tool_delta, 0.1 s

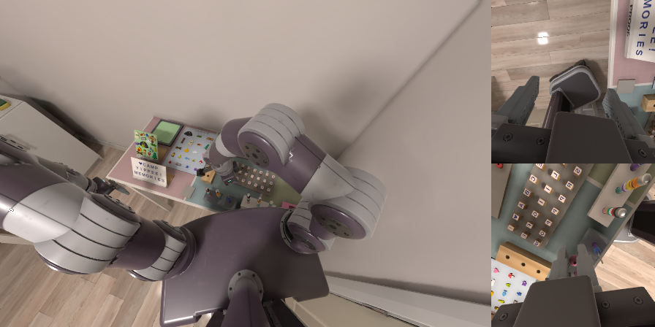R -56 662 300, 15 98 9, 37 2 -93, 15. L -487 619 184, -1 100 0, 56 0 83, 94. Base. Camera 854, 0 87 49, 100 0 0

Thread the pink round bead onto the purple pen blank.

R476538496496499513485 L500500500 B500500500
